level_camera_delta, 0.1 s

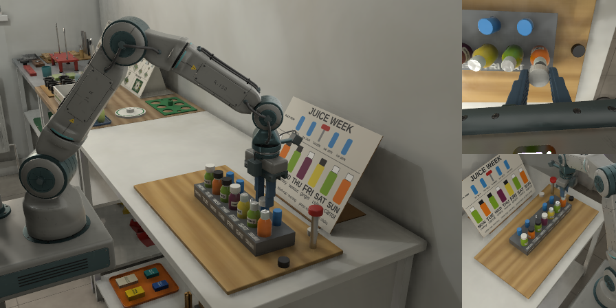R 87 587 1117, 0 100 0, 57 0 -82, 28. Base. Camera 1576, 0 38 92, 100 -1 0

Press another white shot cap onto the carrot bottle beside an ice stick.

R501505500500500500490 B500500500
